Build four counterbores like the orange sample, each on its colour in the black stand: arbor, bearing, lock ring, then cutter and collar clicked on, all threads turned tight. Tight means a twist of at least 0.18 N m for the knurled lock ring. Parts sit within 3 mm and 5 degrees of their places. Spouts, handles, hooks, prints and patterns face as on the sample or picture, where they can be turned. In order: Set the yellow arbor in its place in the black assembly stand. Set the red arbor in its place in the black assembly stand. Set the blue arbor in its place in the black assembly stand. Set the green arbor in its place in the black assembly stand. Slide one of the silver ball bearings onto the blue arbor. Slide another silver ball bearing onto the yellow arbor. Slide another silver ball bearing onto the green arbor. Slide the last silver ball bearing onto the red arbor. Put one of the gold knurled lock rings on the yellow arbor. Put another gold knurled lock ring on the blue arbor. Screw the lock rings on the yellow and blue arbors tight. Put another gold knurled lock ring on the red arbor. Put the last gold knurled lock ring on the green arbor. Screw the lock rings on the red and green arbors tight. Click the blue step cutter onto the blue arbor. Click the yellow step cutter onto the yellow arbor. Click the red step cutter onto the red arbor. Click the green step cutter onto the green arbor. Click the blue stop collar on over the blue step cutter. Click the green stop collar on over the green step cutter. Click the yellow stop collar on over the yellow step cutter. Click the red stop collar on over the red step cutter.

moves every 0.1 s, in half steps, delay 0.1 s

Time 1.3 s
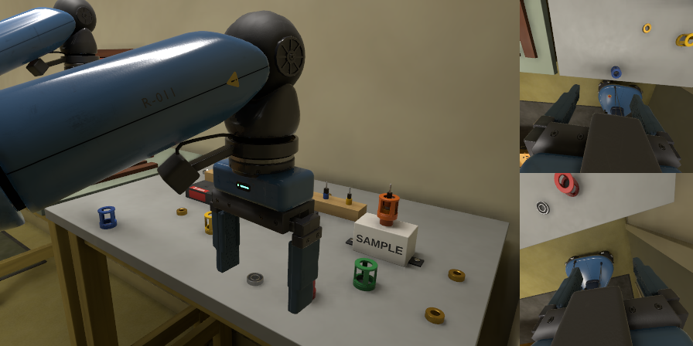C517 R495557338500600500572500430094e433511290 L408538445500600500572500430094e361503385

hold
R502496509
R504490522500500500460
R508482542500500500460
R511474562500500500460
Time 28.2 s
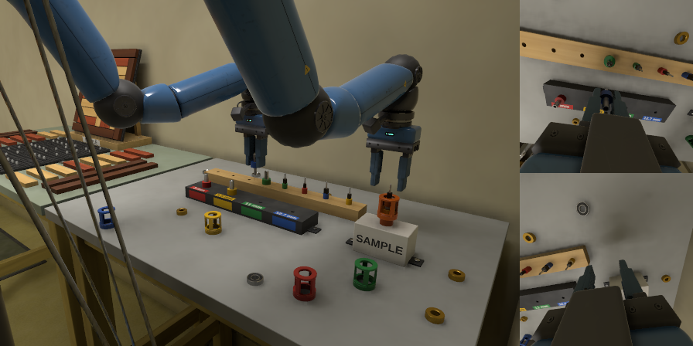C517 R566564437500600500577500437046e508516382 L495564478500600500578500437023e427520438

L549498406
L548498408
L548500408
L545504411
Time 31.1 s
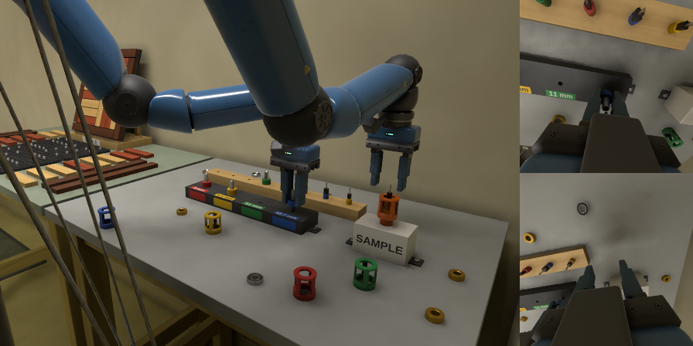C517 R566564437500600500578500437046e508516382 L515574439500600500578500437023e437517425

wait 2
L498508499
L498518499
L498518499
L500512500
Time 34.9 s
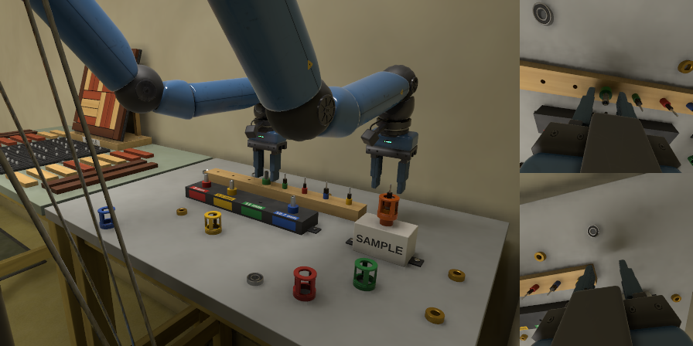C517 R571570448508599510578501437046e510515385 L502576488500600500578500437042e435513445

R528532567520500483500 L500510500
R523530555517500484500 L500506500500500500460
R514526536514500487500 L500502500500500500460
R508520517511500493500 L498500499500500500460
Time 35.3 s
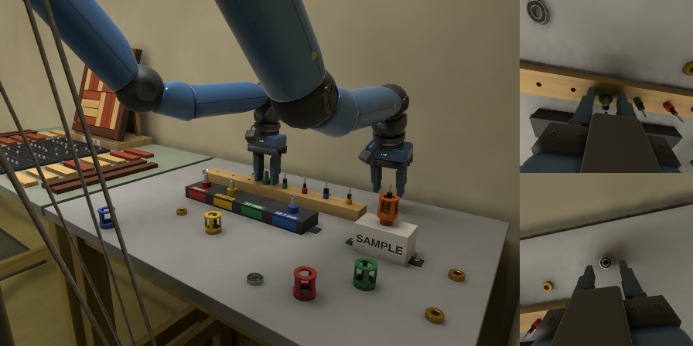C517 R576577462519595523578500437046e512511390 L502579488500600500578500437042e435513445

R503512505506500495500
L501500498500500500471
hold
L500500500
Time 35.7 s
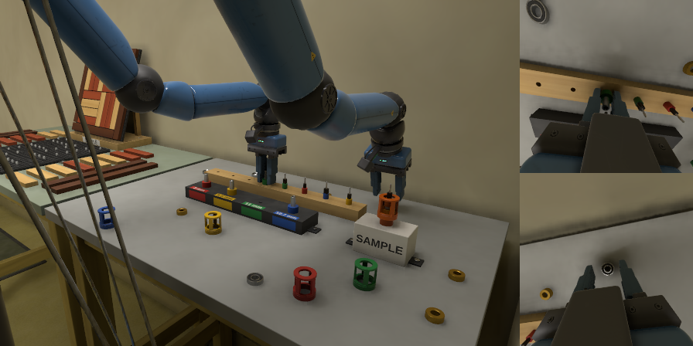C517 R577579463522594526578500437046e511512389 L502579488500600500578500437023e435513445

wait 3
L500496500
L500480500
L499462498
L497448489
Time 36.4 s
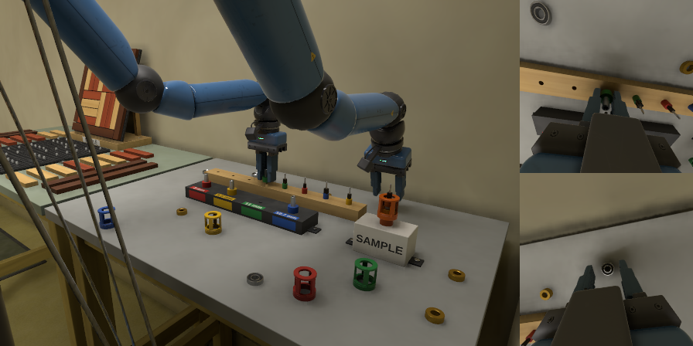C517 R577579463522594526578500437046e511512389 L502576488500600500578500437023e435513445

L497442476
L492458450
L488482421
L485500404
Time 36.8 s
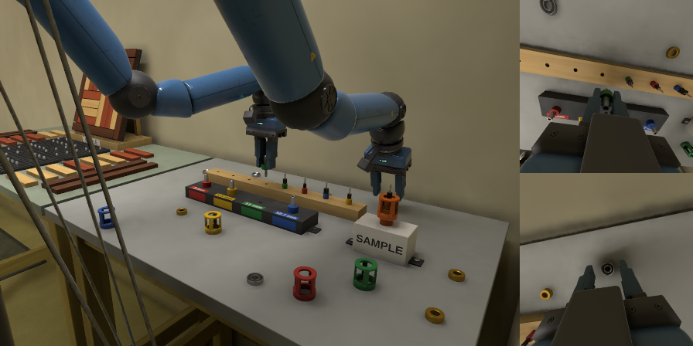C517 R577579463522594526578500437046e511512389 L502566482500600500578500437023e433516442

L485510397500500500500
L486514406
L488516421
L493520448
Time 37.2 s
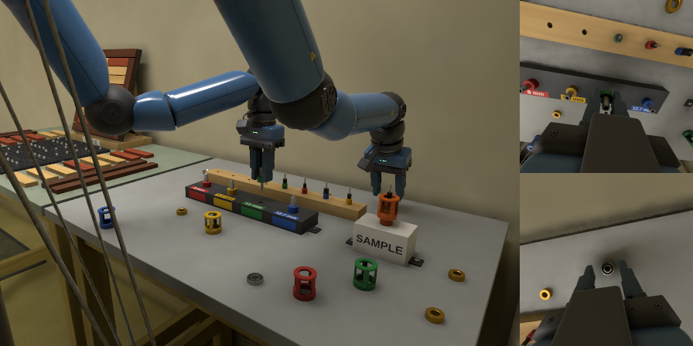C517 R577579463522594526578500437046e511512389 L498568459500600501578500437023e425522431

L498522472
L499514489
hold
hold
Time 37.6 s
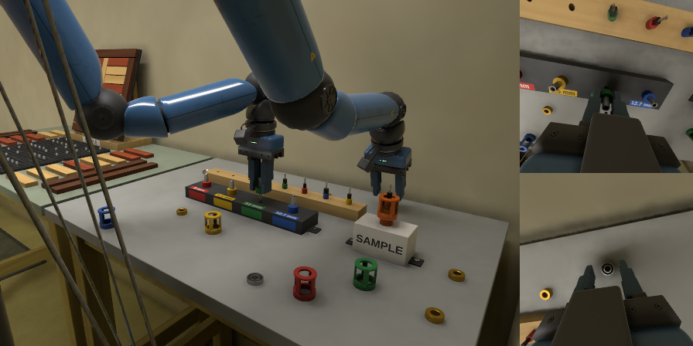C517 R577579463522594526578500437046e511512389 L498572453500600500578500437023e422523428

hold
L500500500
R500500500 L499504502
L499506502
L500508500
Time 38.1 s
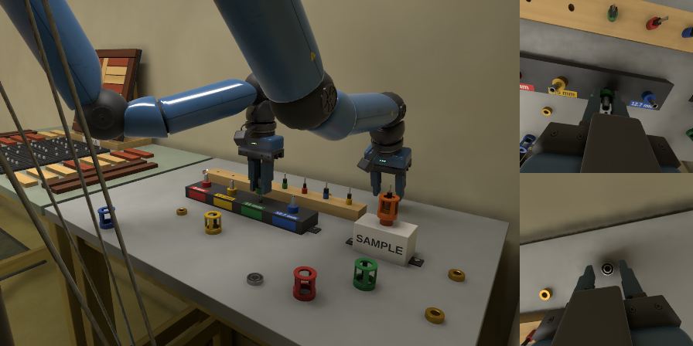C517 R577579463522594526578500437046e511512389 L498572453500600500578500437023e422523428

L501508498
L499506498
L500502500
hold
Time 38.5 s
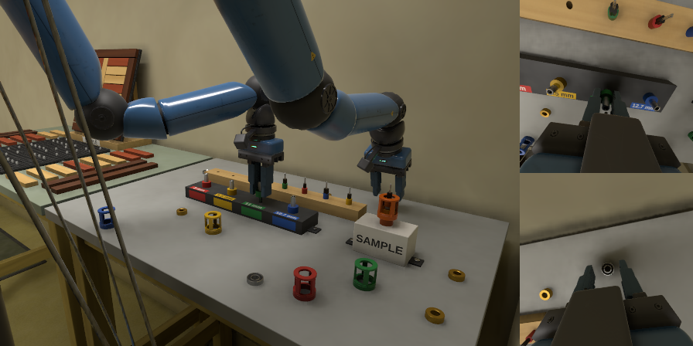C517 R577579463522594526578500437046e511511390 L497574453500600500578500437023e422524428

hold
R500510500 L500508500
R500520500 L500518500
R500522500 L500518500
R500518500 L500512500
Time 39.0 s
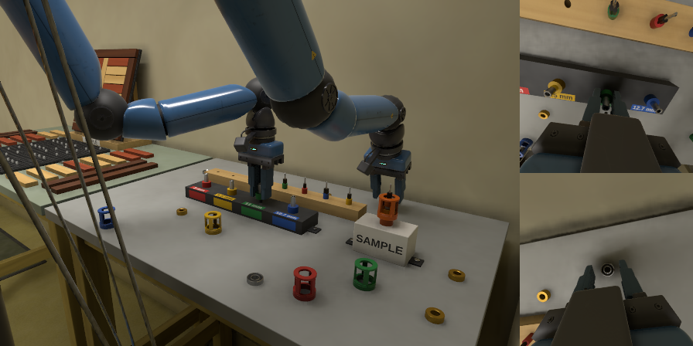C517 R577582463522594526578500437046e512511390 L498576453500600500578500437023e422524428

R500512500 L500508500
R500508500 L500504500
L500502500
hold
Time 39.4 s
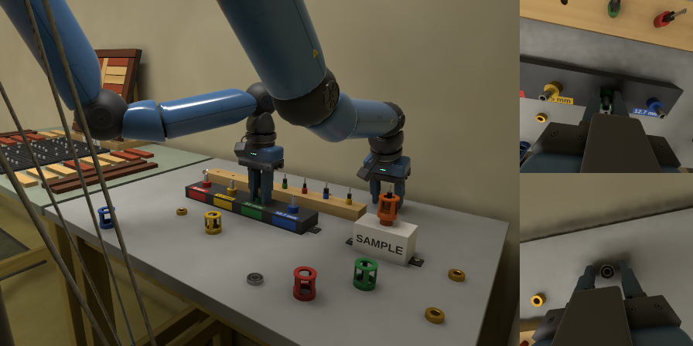C517 R577584464522594526578500437046e512510391 L498578453500600500578500437023e422524428

R498500499500500500460 L500502500500500500522
R498500499500500500460
R500500500500500500460
hold
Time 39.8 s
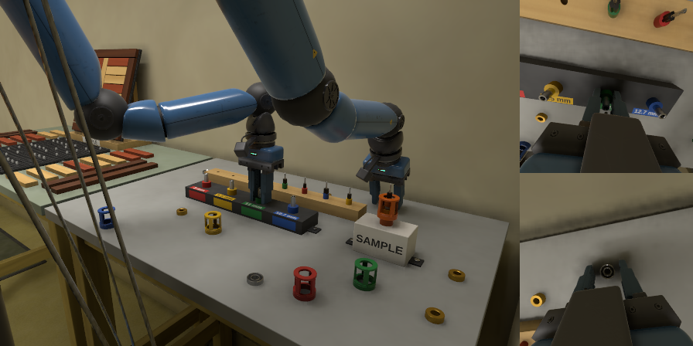C517 R577585464522594527578500437046e512510391 L498578453500600500578500437030e422524428

R500498500500500500460
R500498500500500500471
L498496499
L498480499
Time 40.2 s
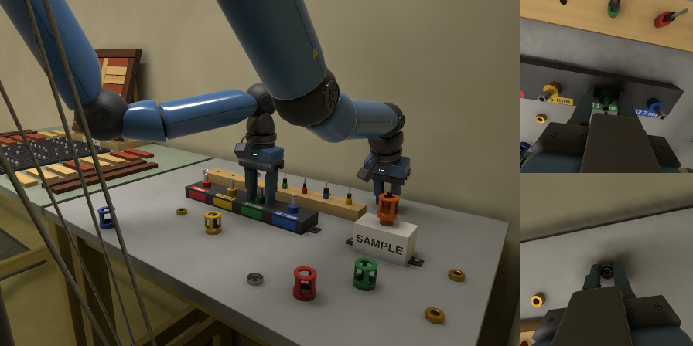C517 R577585464522594526578500437026e512510391 L498578453500600500578500437045e422524428

R500496500 L499462502500498500500
R499482498 L494446515500494500500
R497464497500498500500 L485436531500490500500
R487444496500496500500 L471444556500486500500
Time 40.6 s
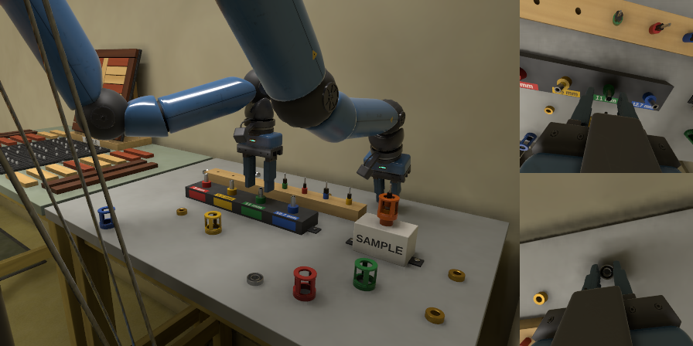C517 R577582463522594527578500437026e512511390 L496569456500600500580500439045e422524428

R471430491500494500500 L460462578500484500500
R449432481499492502500 L452484590500484500500
R430440475499492502500 L451498594500482500500
R415454471500492500500 L451506594499480502500
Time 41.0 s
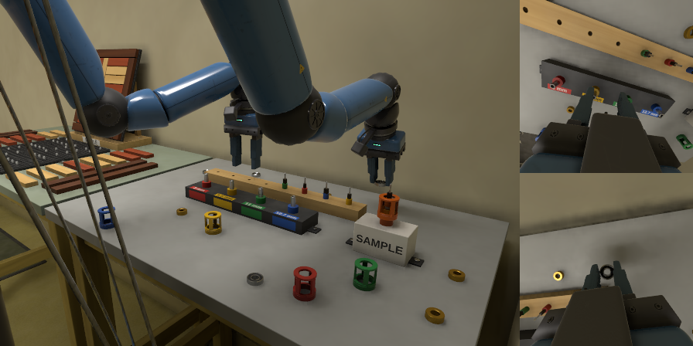C517 R571569461520594528580500440026e506516385 L489562471501600500585499448045e421523433

R406466466500490500500 L451508594501480502500
R403480463499490502500 L451508594502480501500
R403488463499490502500 L454508593502480499500
R400492464499488502500 L453510595502480501500
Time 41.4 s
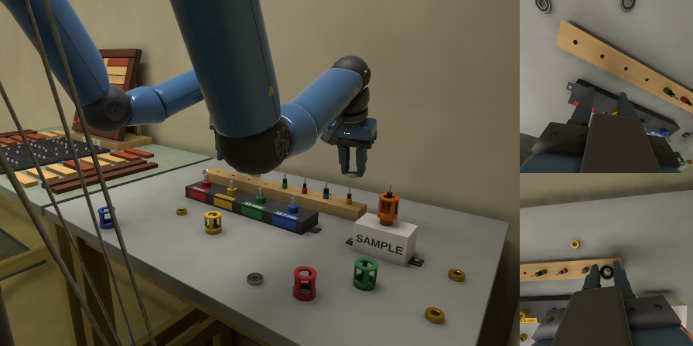C517 R549561452518594529585500447026e493524374 L477564494500600500593500464045e419522441

R400494464499488502500 L453510595502478501500
R402496465500490500500 L453508595500480500500
R404502465500492500500 L453510595500480500500
R419518470500492500500 L454516593502480501500
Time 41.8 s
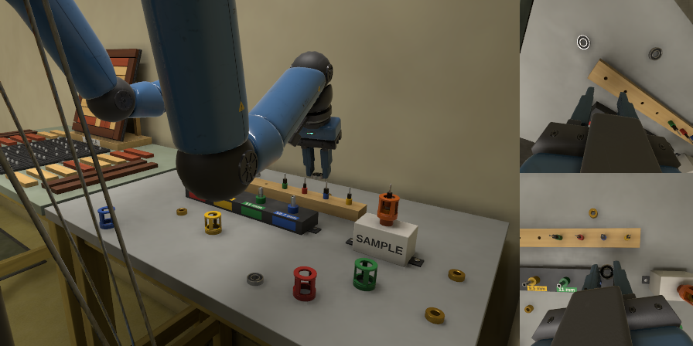C517 R530559445516594531588500453026e482529362 L467566513500600500597500477045e418519451

R440532478499492502500 L455526587502482501500
R465534490499494502500 L465540569502484501500
R487530496500496500500 L478552548502486501500
R498520499 L491548524502490501500
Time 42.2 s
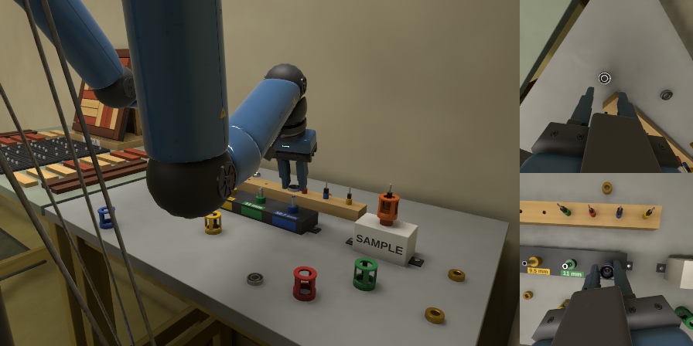C517 R516565440514594531591500458026e476530352 L457574533500600500600500493045e417513463

L498534508500492500500
L499518502
R499498498 L500504500
hold
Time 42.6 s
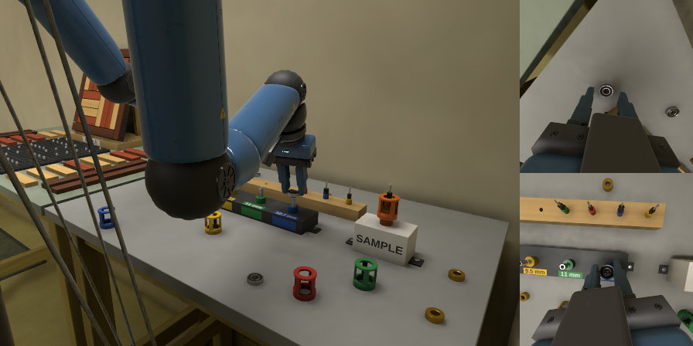C517 R516567440514594531591500458026e475530351 L456580535500600499600500498045e418511466

hold
R500502500 L500510500
R500504500500502500500 L500520500
R500506500500514500500 L500522500
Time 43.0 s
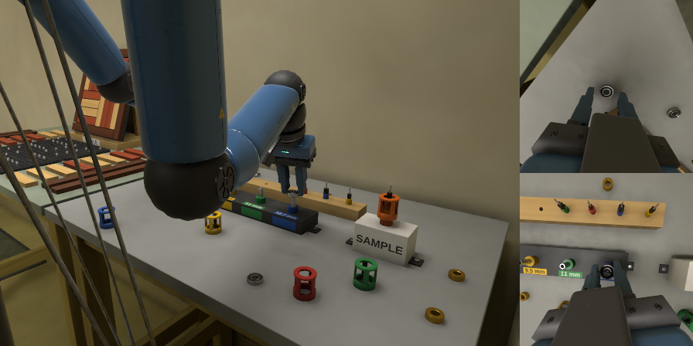C517 R516567440514594531591500458026e475530351 L456581535500600500600500497045e418511466

R502506501500528500500 L498518499
R502506499500536500500 L498512499
R501506498500534500500 L500506500
R501504498500520500500
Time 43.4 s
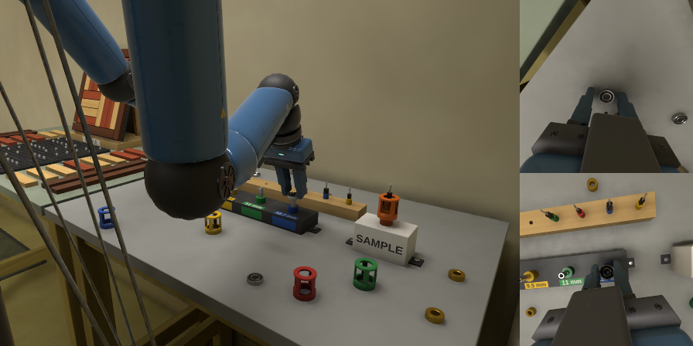C517 R516569440521594527580500440026e475530351 L456586535500600500600500497045e418510467

L500500500
L500500500
R500498500500500500500 L500500500500500500460
L500498500500500500460
L500498500500500500460
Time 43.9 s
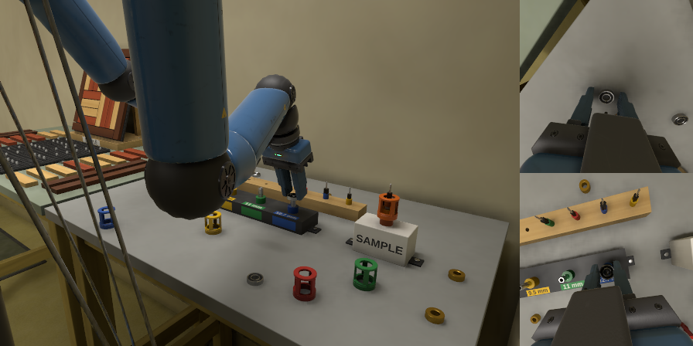C517 R516569440522594526576500435026e475530351 L456586535500600500600500497045e418510467

hold
L500500500502500501460
L500500500502500501472
L501498498
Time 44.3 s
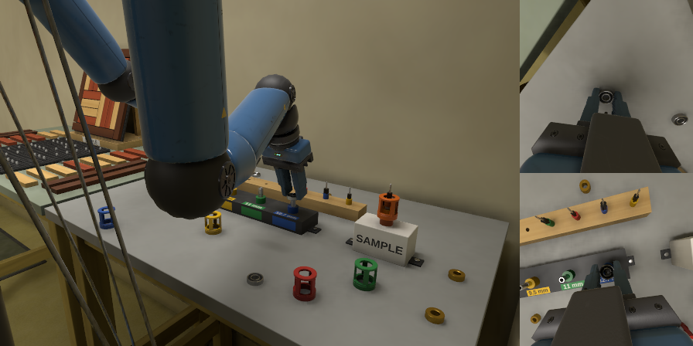C517 R516569440522594526576500435026e475530351 L456586535500600500600500497026e418510467

L499484498
L500466494
L506450479
L514440458
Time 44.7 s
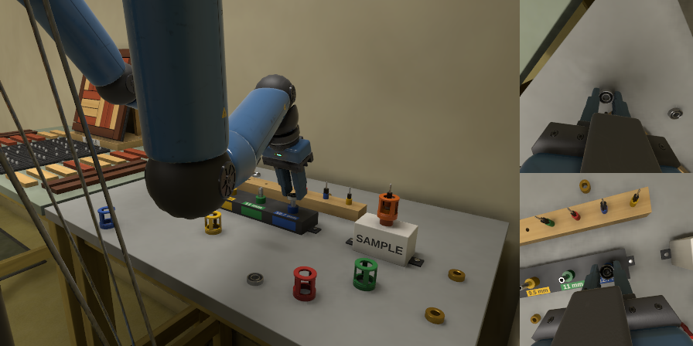C517 R516569440522594526576500435026e475530351 L456581534500600501600500497026e418511465

L524450432498500499500
L530464413
L532478405
L535486404
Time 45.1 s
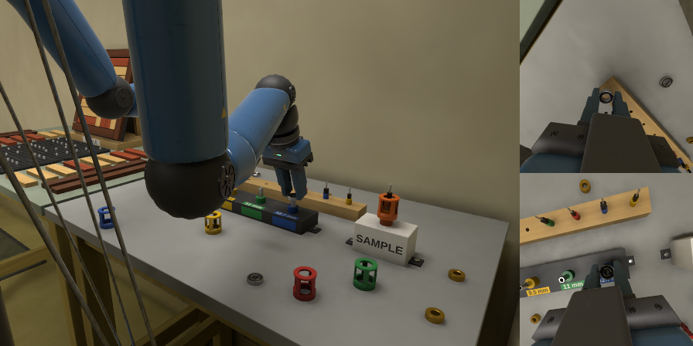C517 R516569440522594526576500435026e475530351 L462571518500600500600500497026e416518455

L535490402
L533490401
L533490403
L535490404
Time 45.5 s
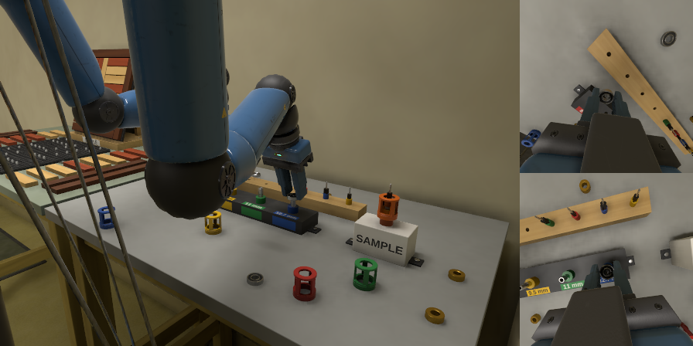C517 R516569440522594526576500435026e475530351 L469568497500600500600500497026e414523442

L535490404
L532490405
L529494417
L524498432
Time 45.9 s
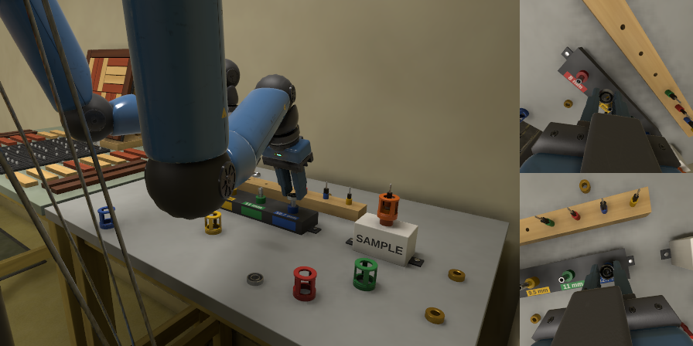C517 R516569440522594526576500435026e475530351 L477566476500600500600500497026e413526433

L516508455
L507516477
L503512490
hold
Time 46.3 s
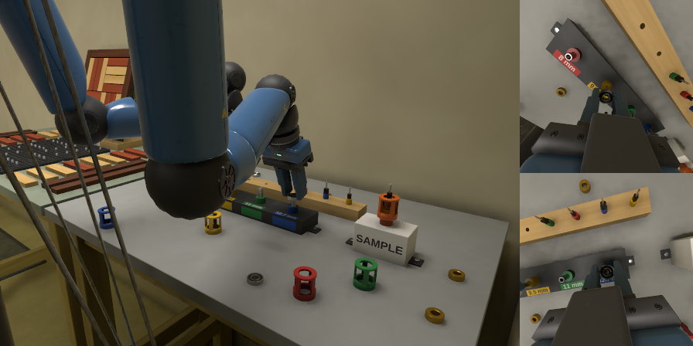C517 R516569440522594526576500435026e475530351 L480568467500600500600500497026e412527429

L500500500
hold
R500502500
R500510500 L500502500
R500518500 L499504502500502500500
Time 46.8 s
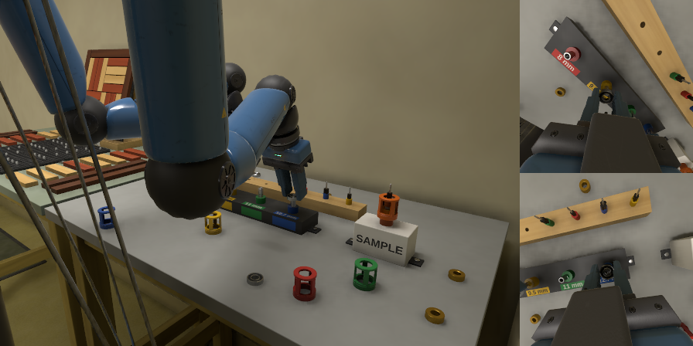C517 R516570440522594526576500435026e475530351 L480568467500600500600500497026e412527429

R500516500 L500506500500516500500
R498512499 L500508500500530500500
R498508499 L500508500500536500500
R500504500500500500519 L500506500500532500500
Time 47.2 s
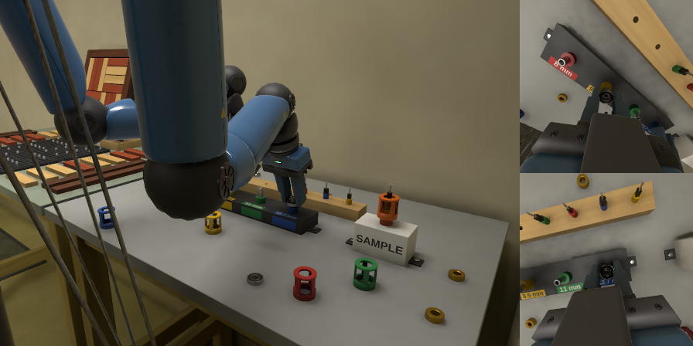C517 R516573440522594526576500435026e475530351 L480570467500600500598500482026e412527429

R501502498 L500502500500520500500
hold
R500500500
hold
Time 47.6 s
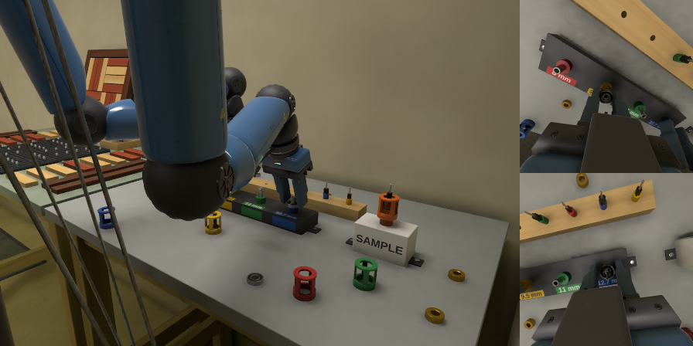C517 R516574440522594526576500435041e475530351 L480571467500600500595500470026e412527429

hold
R500498500
R499484498
R497474495
R490478478497500503500
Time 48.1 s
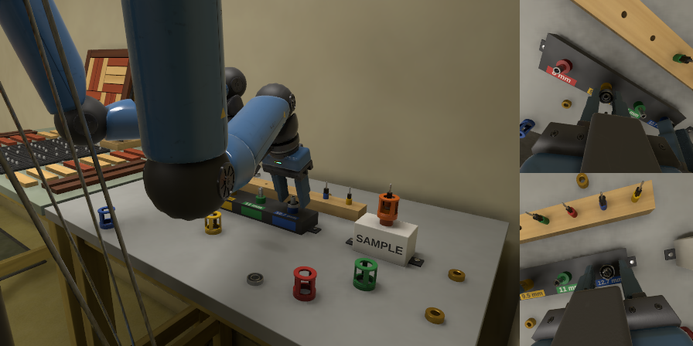C517 R516573440522594526576500435045e475530351 L480571467500600500595500470026e412527429

R482490455494500507500
R474502432492500506500
R466510417489498507500
R462514410489498509500
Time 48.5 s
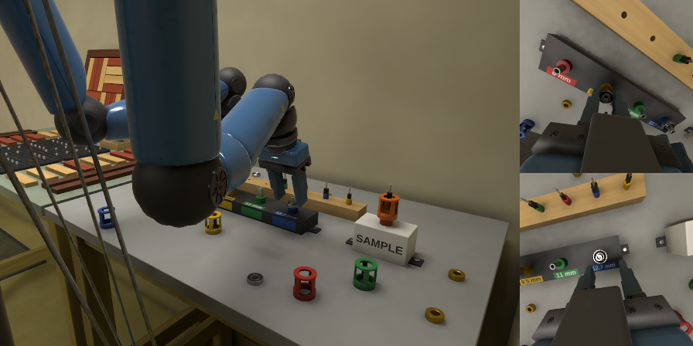C517 R513570433519595523576500435045e472530345 L480571467500600500595500470026e412527429

R463516406486500511500
R463516406486500511500
R461514407486498511500 L500500500
R463514408486498511500
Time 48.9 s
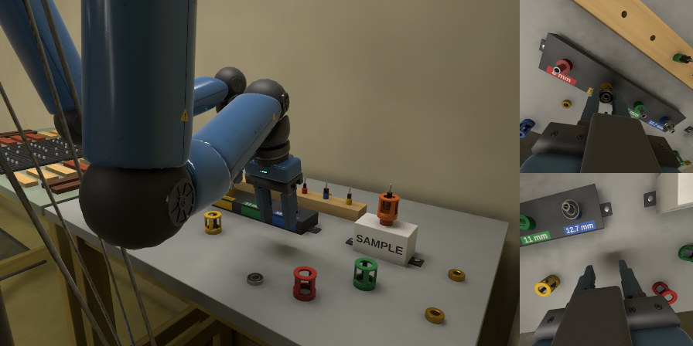C517 R504573410511598513577500436045e466527330 L480571467500600500595500470026e412527429

R464516410488500511500
R468516419489500509500
R475516436489498507500
R483518458492500506500
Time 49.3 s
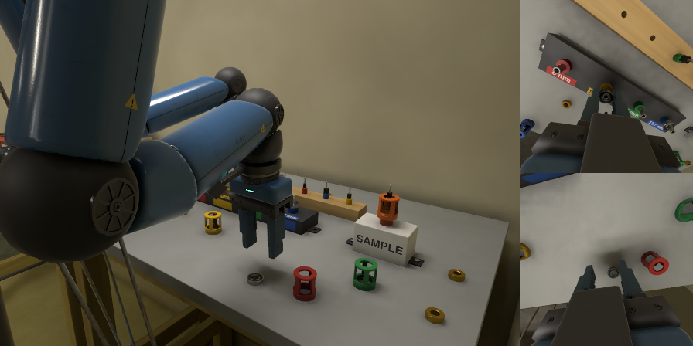C517 R496577390504600505577500437045e458522317 L480571467500600500595500470026e412527429

R490520478494500505500
R496514493
hold
hold
